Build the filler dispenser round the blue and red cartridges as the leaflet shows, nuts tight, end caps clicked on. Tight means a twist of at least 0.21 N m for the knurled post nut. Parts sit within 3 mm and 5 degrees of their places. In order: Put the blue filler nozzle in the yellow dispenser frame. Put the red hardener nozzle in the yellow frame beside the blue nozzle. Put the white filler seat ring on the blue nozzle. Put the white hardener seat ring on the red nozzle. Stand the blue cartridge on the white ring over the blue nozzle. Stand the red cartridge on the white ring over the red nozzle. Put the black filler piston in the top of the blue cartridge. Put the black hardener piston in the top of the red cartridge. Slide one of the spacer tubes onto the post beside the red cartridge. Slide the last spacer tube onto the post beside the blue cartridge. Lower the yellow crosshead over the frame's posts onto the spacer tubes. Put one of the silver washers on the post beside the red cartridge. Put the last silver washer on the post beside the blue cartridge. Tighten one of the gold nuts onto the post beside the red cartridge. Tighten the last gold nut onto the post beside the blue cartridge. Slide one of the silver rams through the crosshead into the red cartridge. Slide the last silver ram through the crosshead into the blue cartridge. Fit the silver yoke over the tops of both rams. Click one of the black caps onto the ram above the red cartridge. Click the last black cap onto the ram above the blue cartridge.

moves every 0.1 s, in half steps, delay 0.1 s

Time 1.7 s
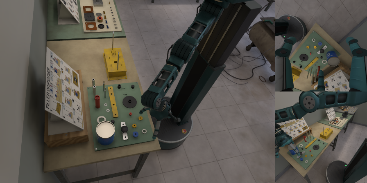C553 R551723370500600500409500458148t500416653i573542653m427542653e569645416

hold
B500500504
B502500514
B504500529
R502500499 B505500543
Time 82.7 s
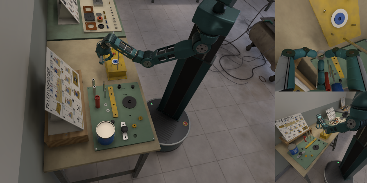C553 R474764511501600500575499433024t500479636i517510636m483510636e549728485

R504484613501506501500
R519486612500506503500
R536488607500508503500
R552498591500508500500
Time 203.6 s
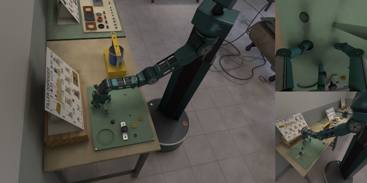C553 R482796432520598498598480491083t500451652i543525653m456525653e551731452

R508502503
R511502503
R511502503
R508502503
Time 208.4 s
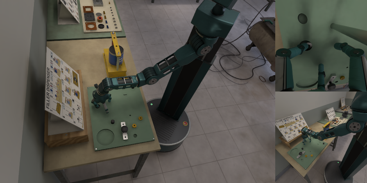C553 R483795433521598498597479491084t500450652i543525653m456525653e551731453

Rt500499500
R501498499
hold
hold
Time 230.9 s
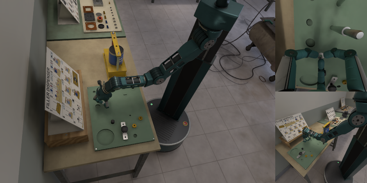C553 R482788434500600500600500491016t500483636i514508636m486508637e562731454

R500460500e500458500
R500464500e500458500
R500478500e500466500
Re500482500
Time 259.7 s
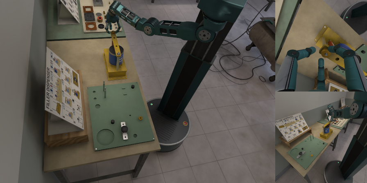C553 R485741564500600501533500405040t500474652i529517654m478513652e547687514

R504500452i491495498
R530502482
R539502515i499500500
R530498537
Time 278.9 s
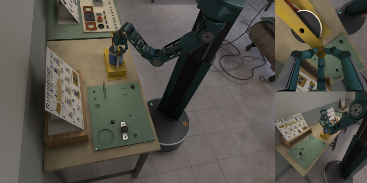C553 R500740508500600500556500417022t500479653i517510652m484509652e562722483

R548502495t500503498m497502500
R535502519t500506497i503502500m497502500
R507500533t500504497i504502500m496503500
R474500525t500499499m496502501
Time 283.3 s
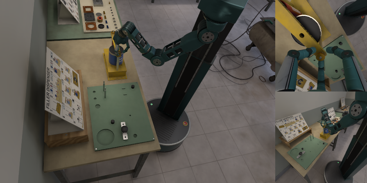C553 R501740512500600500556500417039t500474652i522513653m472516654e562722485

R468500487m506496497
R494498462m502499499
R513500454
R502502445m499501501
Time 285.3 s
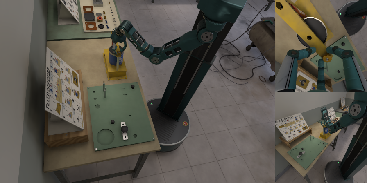C553 R497741515501600500556499417037t500474652i523513653m476514653e560719486

R511500453
R502502445m499501500
R485502447
R484502466i492496497
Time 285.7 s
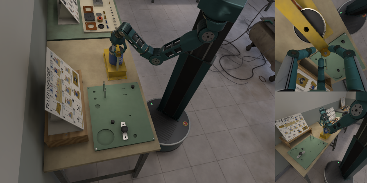C553 R497740508500600500556500417040t500474652i529517654m478513652e560720483

Ri491495497
Ri496498499
R501498504i500500501
R508498500
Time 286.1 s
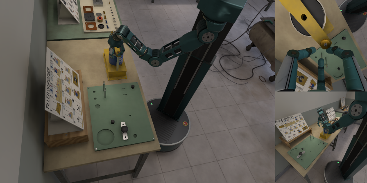C553 R494741503500600500556500417035t500474652i521512652m477513652e559720480

R526498489i501501500
R538500488
R535502510
R532500530
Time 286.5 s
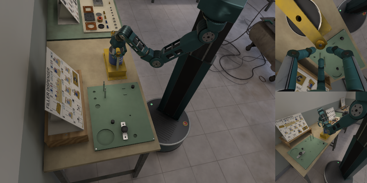C553 R499741502500600500556500417035t500474652i522513652m477513652e562722480

R543502530
R553502524t500505499
R539502529t500508498
R508500534t500509498
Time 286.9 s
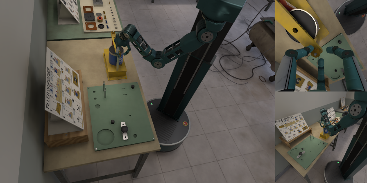C553 R505741507500600500556500417040t500468654i523513652m477513652e566725482

R473500524t500503499
R453502512t500499500
R452500522
R460500533
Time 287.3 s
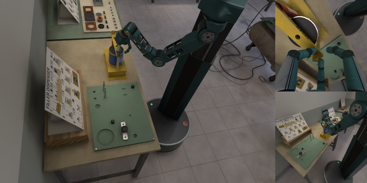C553 R504741511500600500556500417037t500475652i523513652m474515653e564723485

R460500516m506497499
R468498487m507496499
R492498463m502499500
R511500453
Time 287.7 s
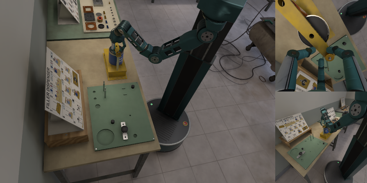C553 R495741514500600500556499417035t500474652i523513652m478513652e559719486

R502502445
R492502443
R506500452i492495498
R527500474i491495498
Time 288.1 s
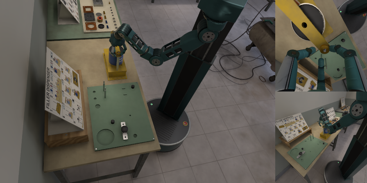C553 R496741505500600500556500417040t500474652i529517654m478513652e560720481

R535502510i497499499
R526500539i501500500
R509500544
R506502541500496497500t500499501
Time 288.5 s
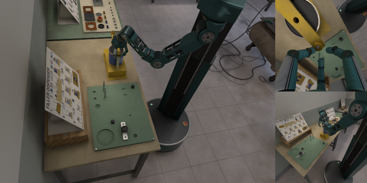C553 R500741503499600500557501418034t500474652i522512652m478513652e563723481

R507500527500474500500
R501498510500450500500
R499500499500438500500
R496502496500444500500
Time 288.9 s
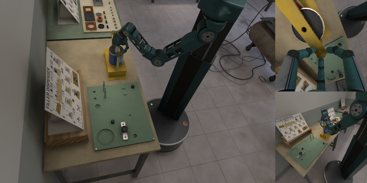C553 R501741509500600500570500429035t500473653i523513652m478513652e564723484

R497502497500468500500
hold
hold
hold
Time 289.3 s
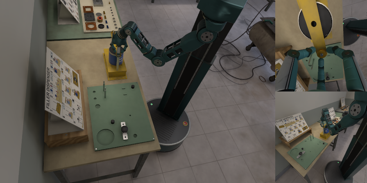C553 R500741508500600500586500449035t500473653i523513652m478513652e566724486

R501500499t500505499i497498500m503498500
Rt500506499m504498500
Rt500506500i496498500m504497500
Rt500504500i496498500m504497500
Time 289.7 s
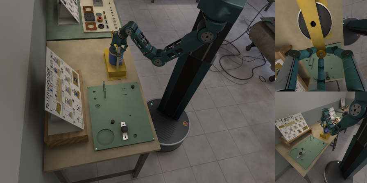C553 R500741508500600500586500449030t500477652i521512652m480512653e566724486

Rt500504500i496498500m504497500
Rt500499500i501500500m505497500
Rt500506497i493496496m508495496
R500500500t500516492i481489489m518489488
Rt500519491i478487487m521488486
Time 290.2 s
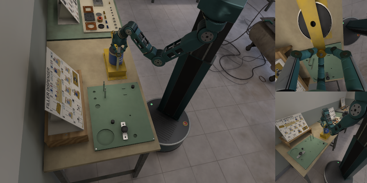C553 R500741508500600500586500449024t500480653i519511652m484509653e566724486

Ri480488488
R500498500501510501500i480488489m519489488
R500498500500540500500i481488489
R500498500500570500500
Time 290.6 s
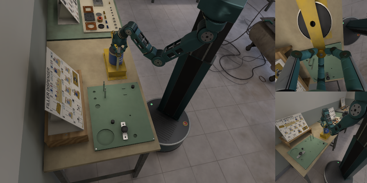C553 R500741508500600500585500447020t500481652i517510651m485509652e566724485

R499498501500586500500t500519490i479487487m521487486
R501498501500590500500t500522489i476486485m524486484
R501498501500590500500t500524487i473484482m527484481
R503498500501580499500i472483481
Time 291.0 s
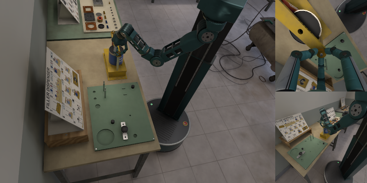C553 R500741508500600500545500411020t500482652i517510652m485508652e562721483

R504498499501548499500i472483481m526484481
Ri472483481
R504498496500504500500
Rt500521488i471482480
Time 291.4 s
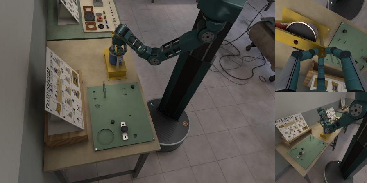C553 R500741509500600500511501401019t500483651i518510652m486508651e558718482

hold
Rt500514493i480488489m518490489
R504498496499502499500t500503499i495497498m505497498
Rt500499500i501500500m499500500
Rt500499500m499501500
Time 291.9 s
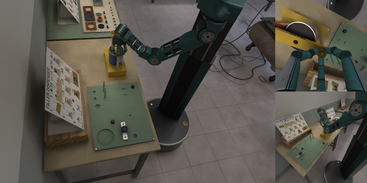C553 R500741509500600500510500401022t500481652i519511652m485509652e558718482

Rt500499499i501501499m499501499
Rt500499499i502501500m499501500
Rt500494499i506503500m493504500
Rt500493499i505503500m491505500
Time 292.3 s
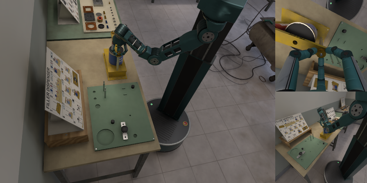C553 R500741508500600500510500400027t500478652i521512652m483510652e557718482

Rt500494500i503502500m493504500
Rm497502501
R500496500t500500501
R500484500t500500501
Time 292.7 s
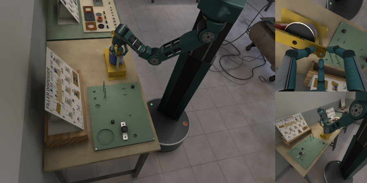C553 R500741508500600500510500400040t500471652i524514652m475514652e557718482

R500472500
R500470500
R500476500
R500486500
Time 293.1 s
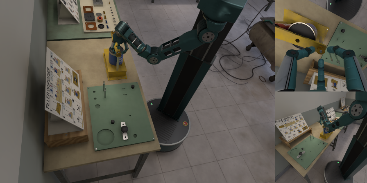C553 R500736508500600500510500400040t500471653i524514652m475514653e556716482

hold
hold
R488504484500494500500t500501500m502499500
R471508467500488500500t500505500i497498501m505497500
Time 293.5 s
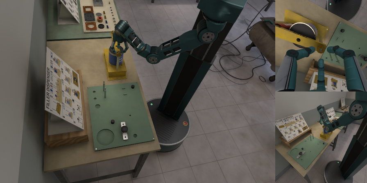C553 R500735508500600500510500400040t500472653i524514652m475514653e555716482

R446520452500480500500t500505500
R429532447500478500500t500505500i496498500m505497500
R417540443500476500500t500504500i495497500
R415546443501476501500t500506498i492495497m508495497
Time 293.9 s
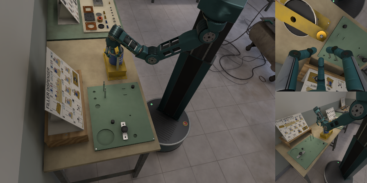C553 R489740499501600500523500403030t500477653i521512653m481511653e552713478

R425548437500474503500t500502500i498499500m501499500
R440548424500472503500i499500500
R472548410499472501500
R502548407499472501500
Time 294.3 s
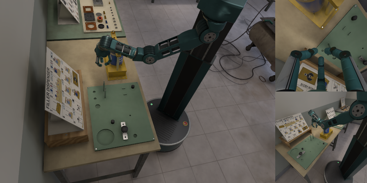C553 R474750485501600500541500409023t500480652i517510652m483510653e546706472

R523546417500476503500
R531544434500480503500
R523542461
R512540483
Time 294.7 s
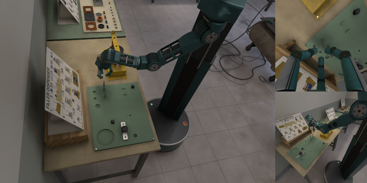C553 R479759469500600501555501416024t500480652i517510652m482510653e552713464

R503526497500498500500
hold
hold
R500500500
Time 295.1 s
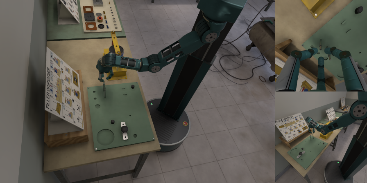C553 R479763468500600501556501417024t500480652i517510652m482510653e554715463

hold
R500504500
R499522501
R497546500
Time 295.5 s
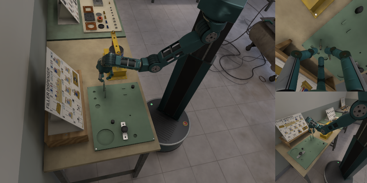C553 R479764468500600501556501417024t500480652i517510652m482510653e554715463

R497570500
R499582499
R500580500
R500566500499500501500
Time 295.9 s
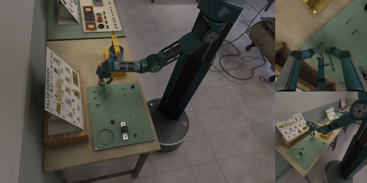C553 R479779468500600500556500417024t500480652i517510652m482510653e554715463

R499544501
R500526500
R500512500
hold
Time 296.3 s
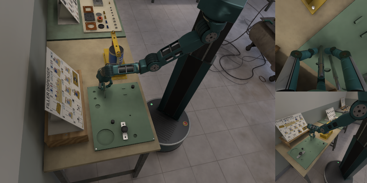C553 R479787468500600500556500417024t500480652i517510652m482510653e552713463

hold
hold
Rt500505500i496498500m505497500
hold
Rt500505500i496498500m505497499
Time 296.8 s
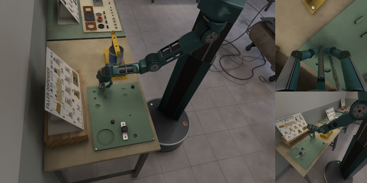C553 R479787468500600500556500417019t500482653i516509652m484509653e552713463

Rt500505500i496498500m505497499
Rt500505500i496498500m505497500
Rt500505500i496498500
Rt500501499i499499499m501499499
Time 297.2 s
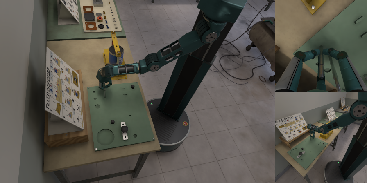C553 R479787468500600500556500417009t500488653i512507653m489506653e552713463

Rt500510495i488493493m512493492
Rt500518489i477487484m523487483
Rt500524484i471483477m529483476
R500490500t500523485m528484477
R500472503
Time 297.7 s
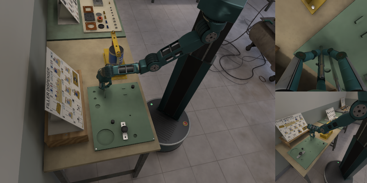C553 R479787468500600500556500417005t500490652i511506652m491505652e552713463

R501454513t500522486m527484478
R505438528500502500500
R506424547
R509416561500502500500
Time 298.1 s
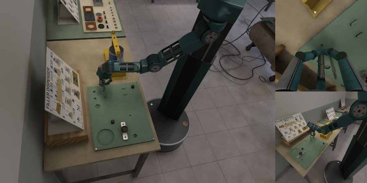C553 R479779471499600500556500417005t500490652i511506652m491505651e555716465

R509412569499502499500
R512412572500502497500
R509412572
R510412571
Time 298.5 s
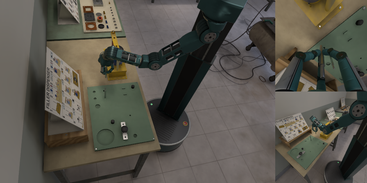C553 R481761484500600500554500416005t500490652i511506652m491505651e556717471

R510414571
R510414574
R511422581
R513434591500498500500
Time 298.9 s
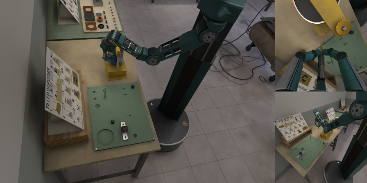C553 R483744499500600500554500416005t500490652i511506652m491505651e553714479

R514444598
R514448601
R514452603501498499500
R515460605
